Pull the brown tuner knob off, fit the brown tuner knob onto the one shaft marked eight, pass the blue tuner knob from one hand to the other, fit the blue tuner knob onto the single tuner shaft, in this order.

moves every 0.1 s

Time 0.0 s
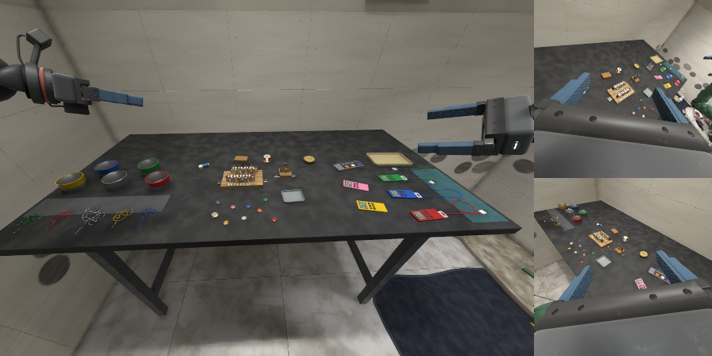C539 R587538339431535563556470578110e669629264 L420530364570536562570483430110e310578253

R501499499 L500499498
R500498499 L500498499
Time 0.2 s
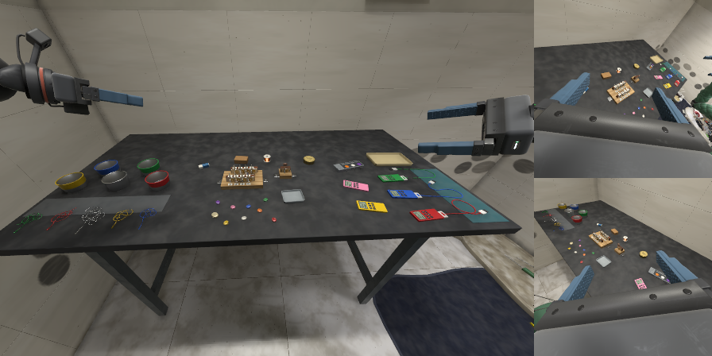C539 R587538339431536563556470578110e669629264 L420530364570536561570483430110e309578253

R500495499e500497501 L500495499e501497503
R501491499e499493500 L500491498e501493502
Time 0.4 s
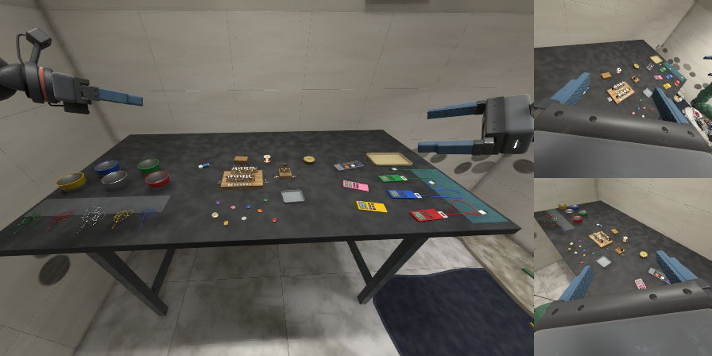C539 R587538339431536563556470578110e670629264 L420530364570536561570483430110e309579253

R501487498e499489499 L500487498e501489502
R500484498e499486500 L500484498e501486503
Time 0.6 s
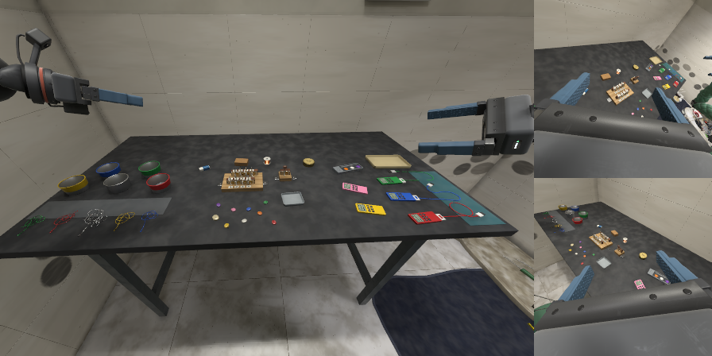C539 R587538338431535563556470578110e670630264 L420530364570536561570483430110e309579253

R500480499e500482501 L500480499e501482503
R501477499e501478501 L500476499e501479504
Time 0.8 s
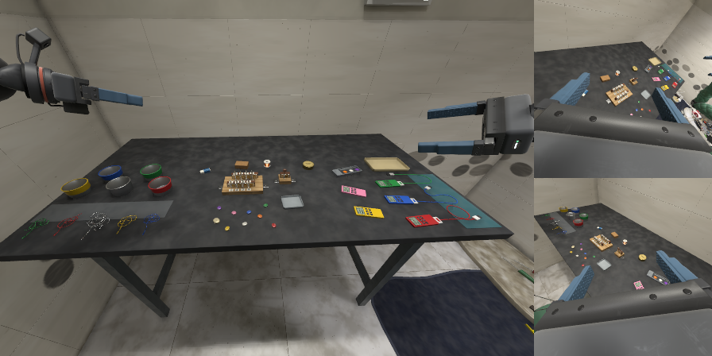C539 R587538339431535563556470578110e670629264 L420530364570536561570483430110e309578253

R501474499e502475502 L501473499e501478505
R501474499e502475502 L501474498e501479505
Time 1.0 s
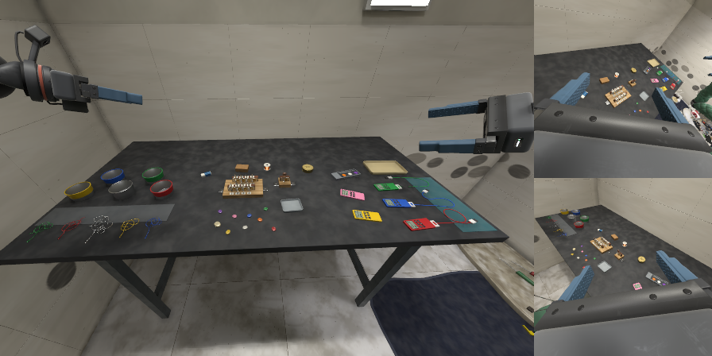C539 R587537339431536563556470578110e670629264 L421529364570536561570483430110e309579254

R501475499e501476502 L500474498e501479504
R500478498e500480501 L500478498e501481503
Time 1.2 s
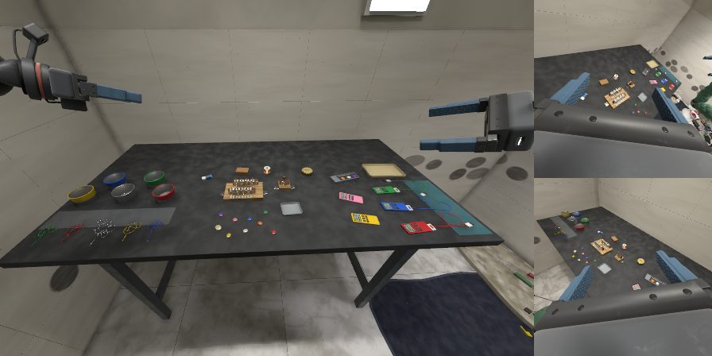C539 R587537339431536563556470578110e670627264 L421528364570536561570483430110e309577254

R500478498e500479501 L500479499e501481503
R501480499e499482500 L500481499e501482502
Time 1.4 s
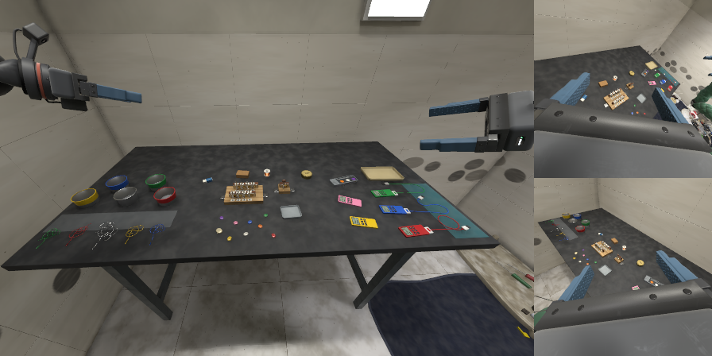C539 R587537338431536563556470578110e671627264 L421528364570536561570483430110e309577254

R501479499e499481500 L500479498e501482503
R501478499e500479500 L500477498e501481503
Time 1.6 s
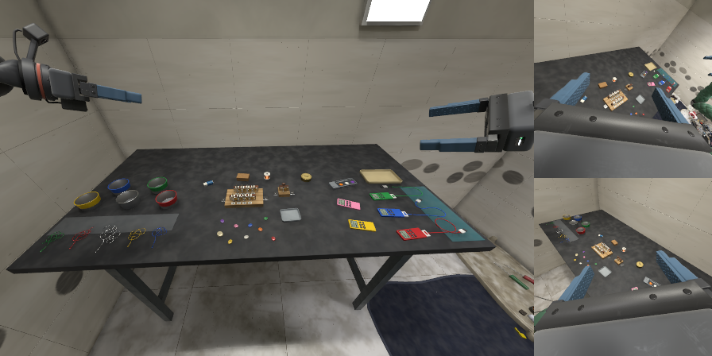C539 R587537338431536563556470578110e670627264 L420528364570536561570483430110e309577254

R500478498e500480500 L500478498e501481503
R500478499e500479501 L500478498e501481503
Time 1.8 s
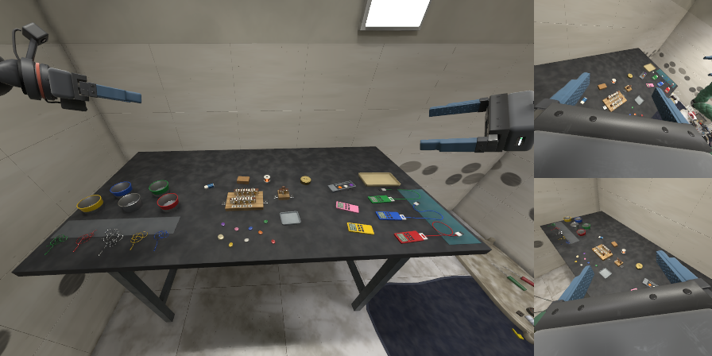C539 R587537338431536563556470578110e671628264 L420528364570536561570483430110e309578254

R501479499e499480501 L500479498e501482503
R501479499e499481500 L500479499e501481503
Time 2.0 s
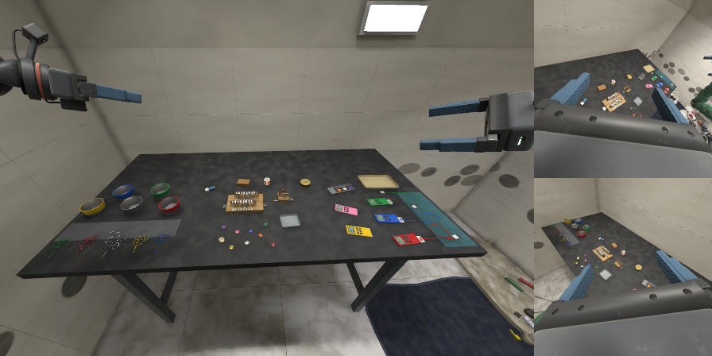C539 R587537338431536563556470578110e671628264 L420528364570536561570483430110e309578254

R501478498e499479500 L500478499e501480503
R500476498e500478501 L500476498e501480504
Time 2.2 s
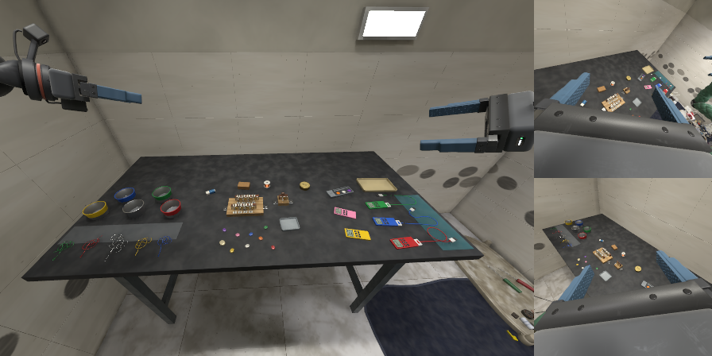C539 R587537338431536563556470578110e670628264 L420528364570536561570483430110e309578253

R500478499e499479501 L500477498e501481503
R501478499e499479500 L500478498e501480503
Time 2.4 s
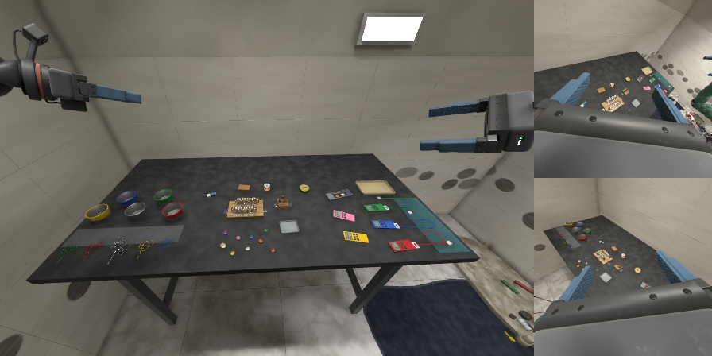C539 R587537338431536563556470578110e670628264 L420529364570536561570483430110e309579254

R501477499e500479500 L500477498e501480503
R501477498e500478501 L501476498e501479504
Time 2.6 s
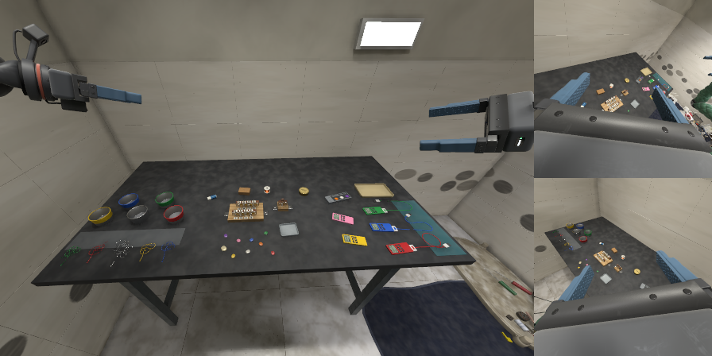C539 R587537338431536563556470578110e670628264 L420528364570536561570483430110e309579253

R501477498e500478501 L501477498e501480504
R501477499e500478501 L500478498e501481504
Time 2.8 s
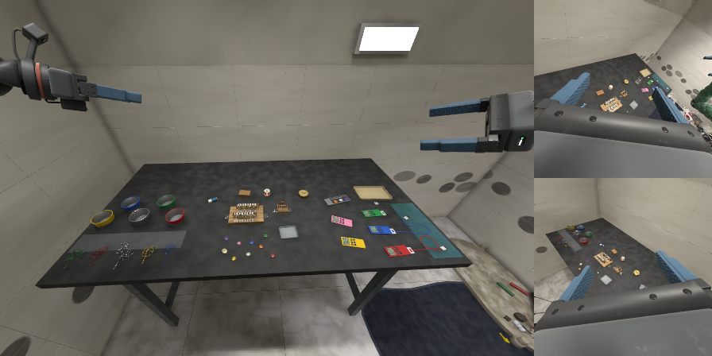C539 R587537338431536563556470578110e670627264 L421528364570536562570483430110e309577253

R500478499e500480501 L500479499e501481503
R500479498e499481500 L500479499e501481503
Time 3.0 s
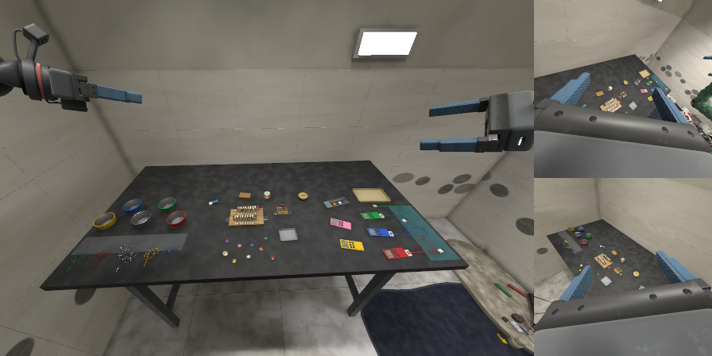C539 R587537338431536563556470578110e670627264 L421528364570536561570483430110e309577253

R501478498e500479501 L500477498e501481504
R501478499e500479501 L500478498e501482504
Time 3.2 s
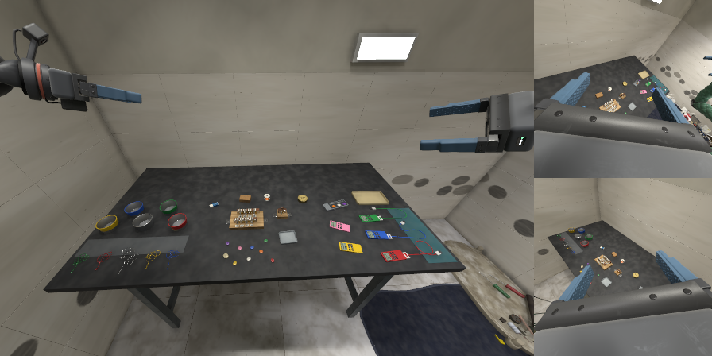C539 R587537338431536563556470578110e671628264 L421528364570536561570483430110e309578253

R501478499e500479501 L500478498e501482504
R501479498e499480500 L500479498e501482504
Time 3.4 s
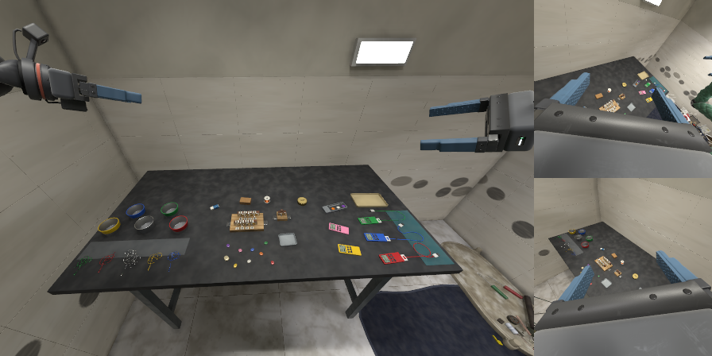C539 R587537338431536563556470578110e671628264 L420528364570536561570483430110e309578253

R501479498e499481500 L500479498e501481503
R500480499e499481500 L500480498e501482503
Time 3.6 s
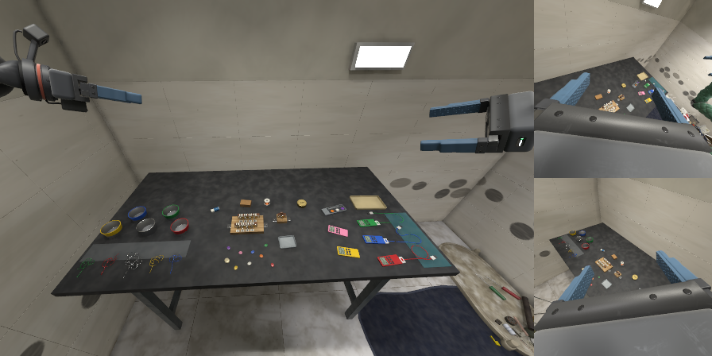C539 R587537338431536563556470578110e670628264 L420529364570536561570483430110e309578253

R500482499e498483499 L500481498e501483502
R501485498e496487498 L500484498e501485502
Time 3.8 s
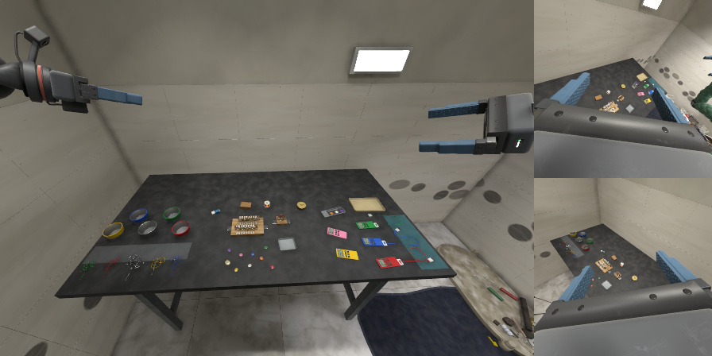C539 R587538338431536563556470578110e670629263 L420529364570536561570483430110e309579253

R501489498e497491500 L500489498e501490502
R500493499e499494501 L501494498e500496504
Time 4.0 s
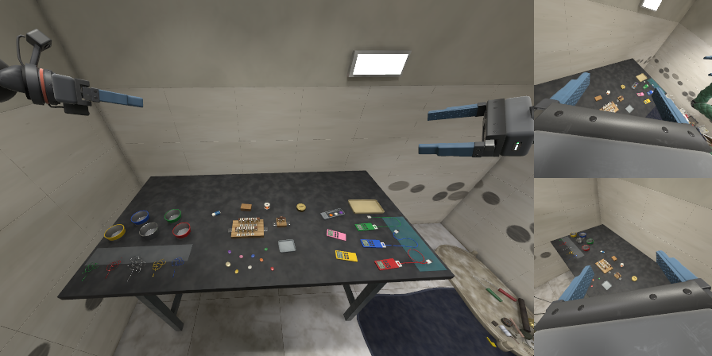C539 R587539338431536563556470578110e669630263 L420530364570536561570483430110e309579253

hold
L500497498
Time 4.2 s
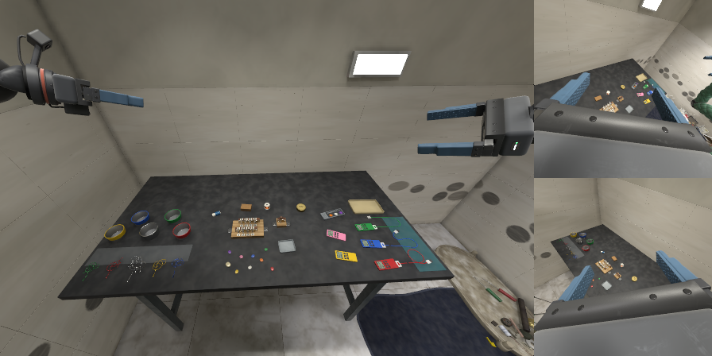C539 R587539338431536563556470578110e669629263 L421530364570536561570483430110e310578253

hold
hold
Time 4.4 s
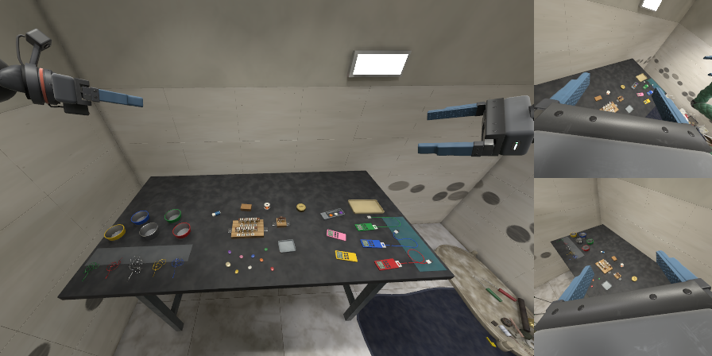C539 R587539338431536563556470578110e669629263 L420530364570536561570483430110e309578252

R498503500 L503505498500501501500
R495510503499499499493 L507514500500502503491
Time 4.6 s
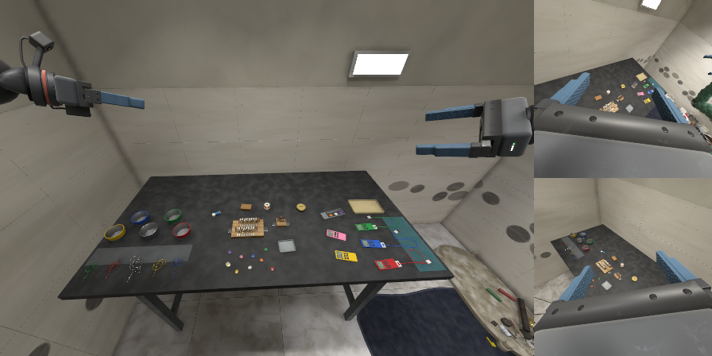C539 R586540339431536563555470578110e669630263 L421532364570537561569484430110e310579253

R489521509498497497500 L513527502500504505500
R484530514497496495486 L518538503499505506484
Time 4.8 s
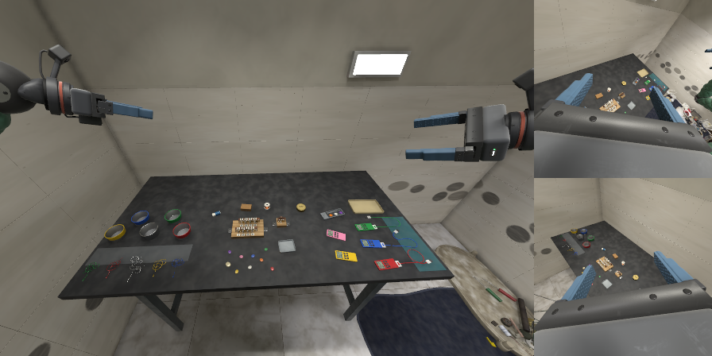C539 R583546342430539560552470580096e668631263 L425539365571540558567487427094e310580254

R479538517496496494500 L521546504499506507500
R477542519495496494493 L523549504499507508492
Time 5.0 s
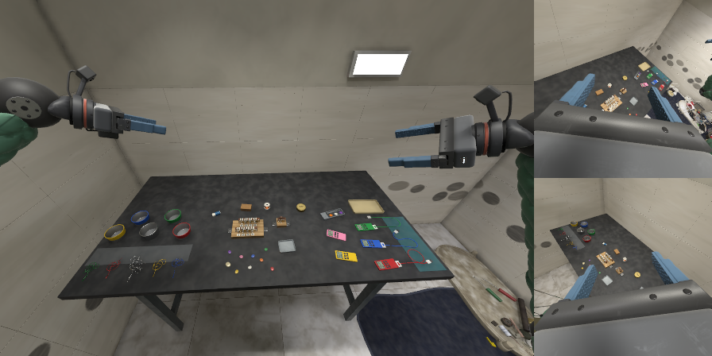C539 R578555346430544557548471582089e668632262 L429550366571544555564490424086e311584256

R476544519495495494500e493507505 L523551503499507508500
R476543519495495494493e492507508 L522549503499507508493
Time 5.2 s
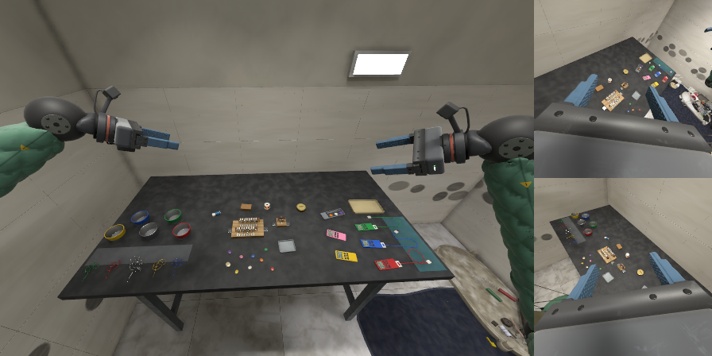C539 R573564350430549552544472585082e666633262 L434561367571549550561493421079e313588260

R476544519495495494500e491507511 L523550503499508508500
R476545519495495493493e490507513 L524550504499508508492
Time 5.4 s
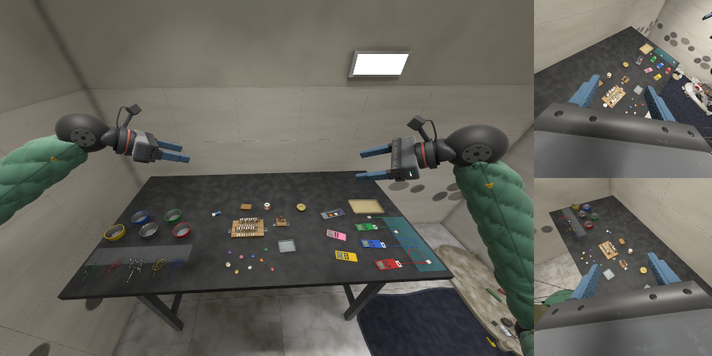C539 R568575355431555547539473588075e665635264 L439573368571553546556496417071e316594264

R476545519495495494500 L523550504499508508500
R476543520496495494494 L522548504499508507492
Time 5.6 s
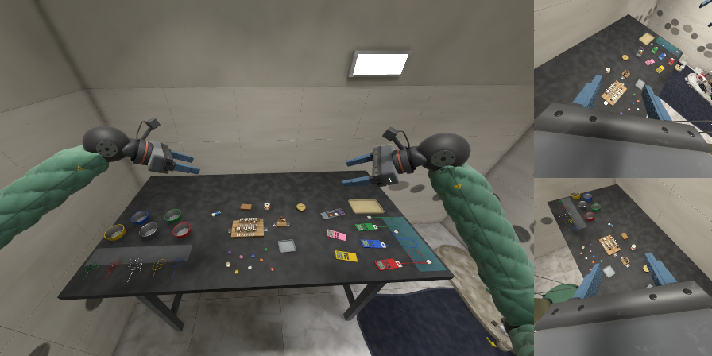C539 R562585359432559542535475591069e662637267 L444584369571558541551498414063e319600267

R476543519496495494500 L522549504498508507500
R476544519495495494493e482511520 L523550504499508507492
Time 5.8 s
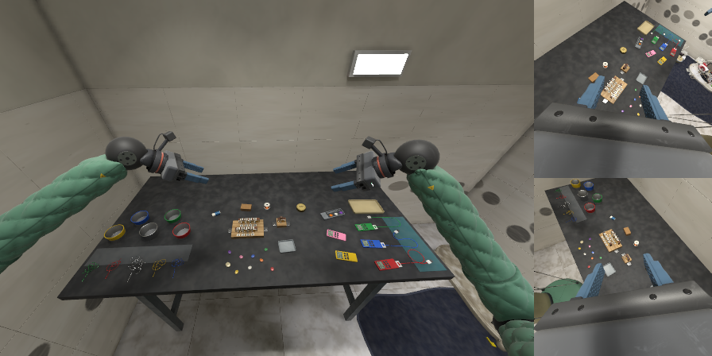C539 R557594364433564538530477593062e660638270 L449595370570562536546499411055e323606271

R477543519495495494500e480512521 L522548503499508507500
R476544520495495494493e478512521 L523550503499508507486
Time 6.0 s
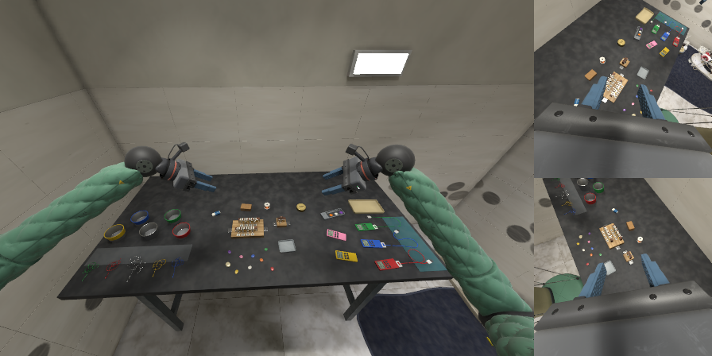C539 R551604368435568532525479595055e656640274 L454606371569566531540501408045e327611274

R476543520495495494500e478511521 L522550504499508506500
R477542519496495494489e478510520 L521549504498508506491
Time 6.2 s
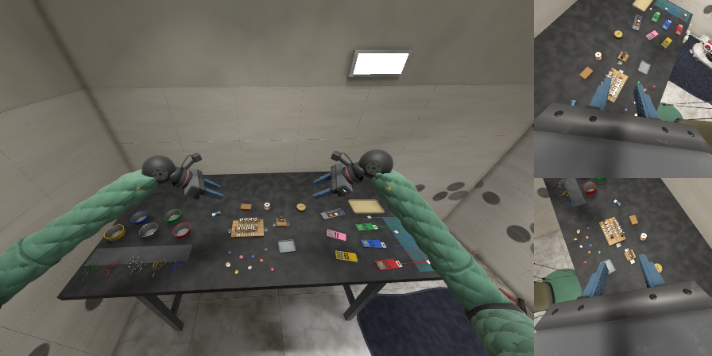C539 R546614373436572527520482596046e651643278 L459618372568569526534502406032e331617277

R477543518496495494500e476510520 L520550503498509506500
R477543519495495495489e475510521 L520550503499509506500
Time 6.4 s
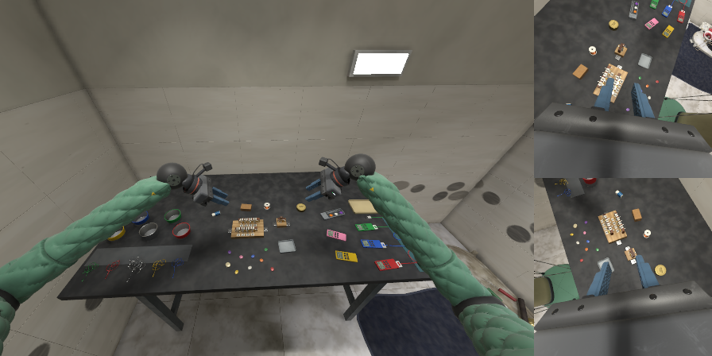C539 R542622376438575523517484597044e647645281 L462626373567571522529502404032e335622280

R477544519495494495500e474509522 L518552502499509506500
R477544518495494494497e474508522 L516552502499509506500
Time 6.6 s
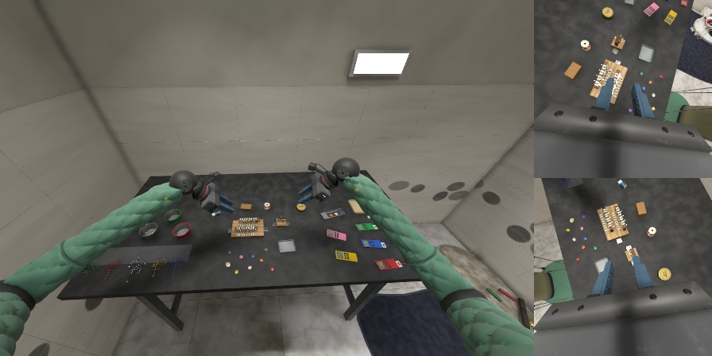C539 R536634382441579516510488599030e642647285 L467641374564575515521502402032e339626282

R479545517495495494500e474508519 L513552501499509506500
R481546516495495495500e475508517 L510552500498509505500
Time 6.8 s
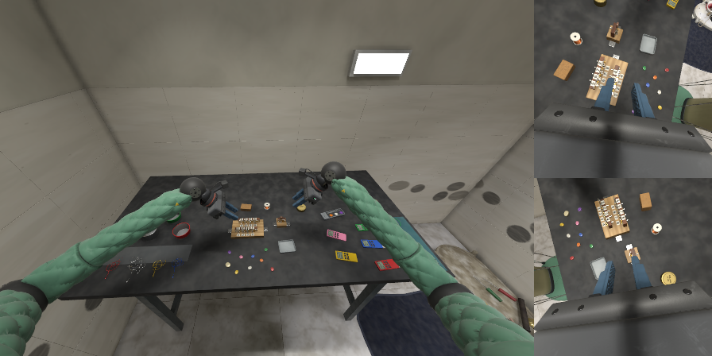C539 R531644385444582510506492599030e636649289 L470653374562578510514502401032e343630284

R483547513496494495500e477507515 L507547499498508504500
R485547511496495495500e478507514 L505541499499506504500
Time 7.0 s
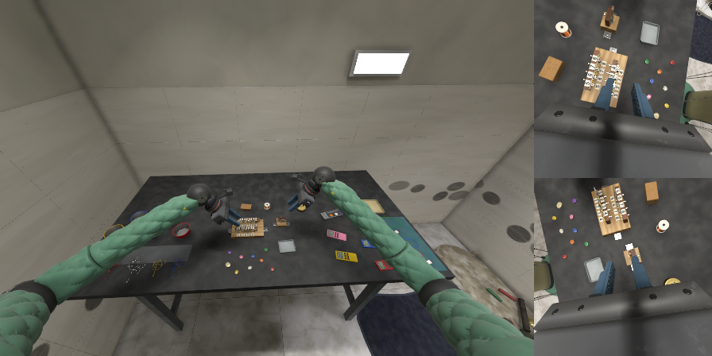C539 R527655388446584505501495600030e632650292 L471663374560580505508500400032e347633284

R490541508496496496500e482506510 L502527499500504503500
R494534505497496497500e485505507 L501514499
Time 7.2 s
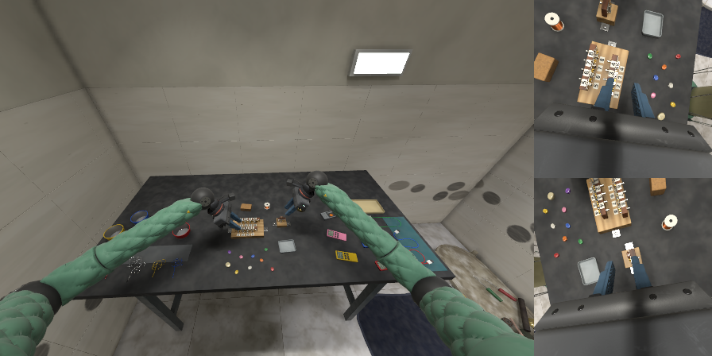C539 R525664390448586500498499600030e628651293 L471668374559581503505500400032e348635285

R498521502499498498500 L501504499
R500512500499499499500
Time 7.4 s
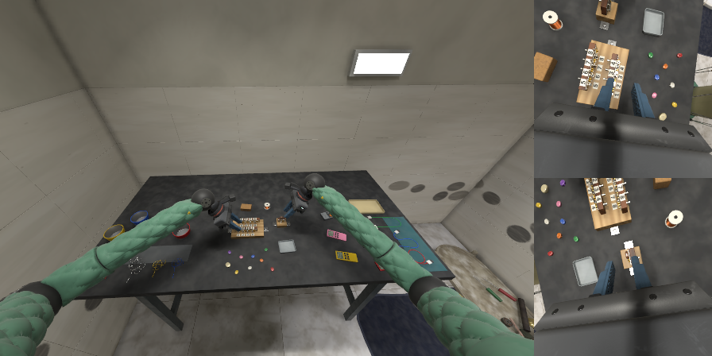C539 R525669391450586499496500600030e627652294 L472669374559581503505500400032e348636284

R501504499
hold
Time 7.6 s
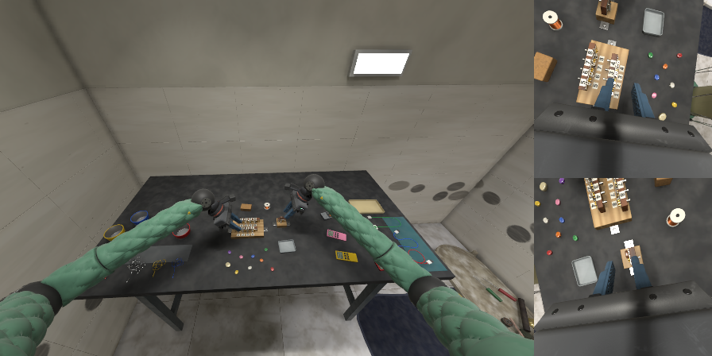C539 R525669391450586498496500600030e627652294 L471669374559581503505500400032e348636285

hold
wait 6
R501497498 L501497498
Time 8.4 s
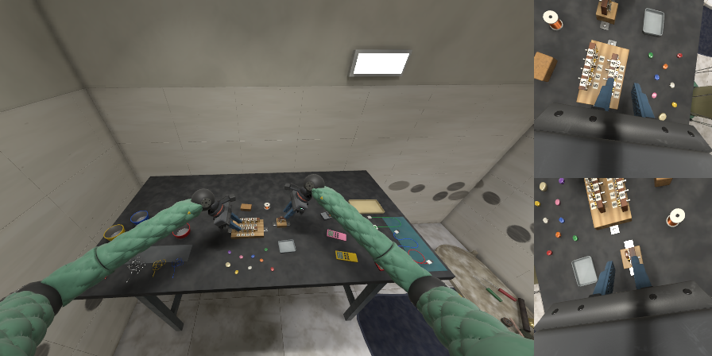C539 R525669391450586498496500600030e627652294 L471669374559581503505500400032e348636285

hold
hold
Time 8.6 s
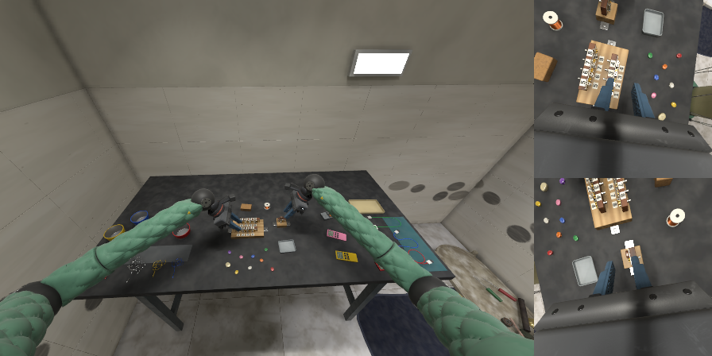C539 R525669390450586498496500600030e627652294 L471669374559581503505500400032e348635284

L501498499
R501499499
hold
R499500499
